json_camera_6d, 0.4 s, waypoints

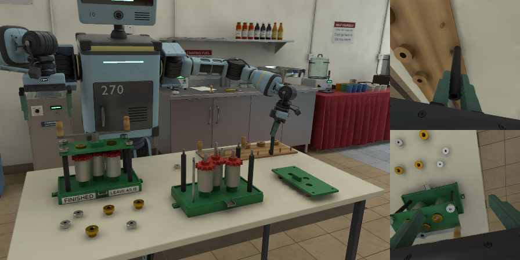R -447 -49 952, -1 96 27, -92 10 -38, 110. L 384 17 1533, -27 92 28, -10 27 -96, 17. Base. Camera 540, 1 -96 -27
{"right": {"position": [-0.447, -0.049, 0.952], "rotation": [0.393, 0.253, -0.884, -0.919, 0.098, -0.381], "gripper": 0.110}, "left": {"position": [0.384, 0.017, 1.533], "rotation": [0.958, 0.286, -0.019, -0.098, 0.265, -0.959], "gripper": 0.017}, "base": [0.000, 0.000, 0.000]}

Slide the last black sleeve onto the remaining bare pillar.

{"right": {"position": [-0.448, -0.048, 0.952], "rotation": [0.393, 0.253, -0.884, -0.919, 0.098, -0.381], "gripper": 0.110}, "left": {"position": [0.372, -0.027, 1.503], "rotation": [0.958, 0.286, -0.019, -0.098, 0.265, -0.959], "gripper": 0.000}, "base": [0.000, 0.000, 0.000]}
